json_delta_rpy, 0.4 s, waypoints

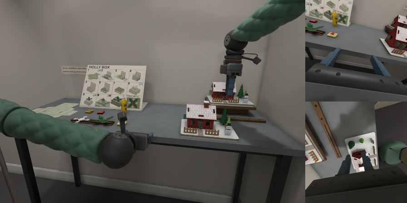R 711 -604 181, -1 0 -100, -100 0 1, 32. L 518 -248 37, 97 1 -26, 1 -100 0, 92. Base. Camera -32 -415 334, 94 19 -28, 20 -98 0

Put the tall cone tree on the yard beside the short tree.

{"right": {"position": {"x": -1.2, "y": -0.6, "z": 0.1}, "rotation": {"roll": 0.0, "pitch": -0.1, "yaw": 0.0}}, "left": {"position": {"x": -0.2, "y": 0.1, "z": 0.0}, "rotation": {"roll": 0.0, "pitch": 0.1, "yaw": 0.0}}}
